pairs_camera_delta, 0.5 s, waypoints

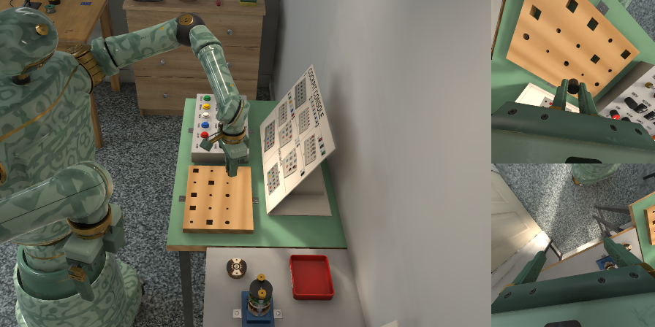R -262 191 820, -6 73 68, 26 -65 72, 110. L -42 17 1286, -5 73 68, -39 -64 66, 20. Base. Camera 969, 5 -73 -68

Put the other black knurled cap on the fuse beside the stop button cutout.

R: position x=+0 y=+0 z=+0 rotation rx=-0.1 ry=+0.0 rz=+0.0 | L: position x=-70 y=-89 z=+90 rotation rx=+1.8 ry=-24.3 rz=-22.2 grip=-3 | base forward=+0 left=+0 turn_left=+0.0
